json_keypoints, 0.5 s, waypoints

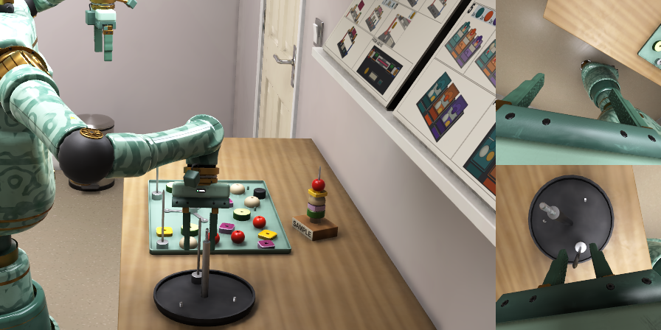R 359 -468 92, -10 -30 -95, -95 32 0, 38. L 348 342 302, 0 0 -100, 0 -100 0, 110. Base. Camera -118 -1803 771, 37 87 -34, 93 -37 5
{"right": {"points": [370.8, -432.2, 206.2, 386.6, -477.0, 92.2, 331.9, -458.6, 92.0]}, "left": {"points": [347.9, 341.7, 422.4, 347.9, 276.8, 302.4, 347.8, 406.8, 302.5]}, "base": [0.0, 0.0, 0.000]}

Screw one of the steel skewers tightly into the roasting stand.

{"right": {"points": [377.4, -415.5, 138.1, 387.7, -476.0, 31.1, 333.2, -457.3, 30.8]}, "left": {"points": [347.8, 342.1, 422.3, 347.8, 277.1, 302.3, 347.7, 407.1, 302.3]}, "base": [0.1, 0.2, 0.000]}
